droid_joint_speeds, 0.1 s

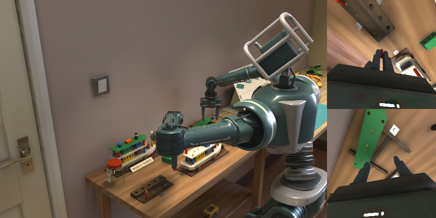R joints 100 39 -115 79 -78 73 -104, 545 -258 71, 1 0 -100, -65 -76 0, 68. L joints 108 74 -115 130 88 -80 89, 337 290 91, 1 0 -100, 55 -83 1, 9. Torso joints 351. Base. Camera -479 1213 817, 64 -68 -36, -73 -68 -2

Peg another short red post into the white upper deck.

[0.00, 0.00, 0.00, 0.01, 0.00, 0.00, 0.00, 0.39, 0.07, -0.49, 0.24, 0.12, 0.19, -0.06, -0.12, 1.00, 0.000, 0.000, 0.000, 0.00]
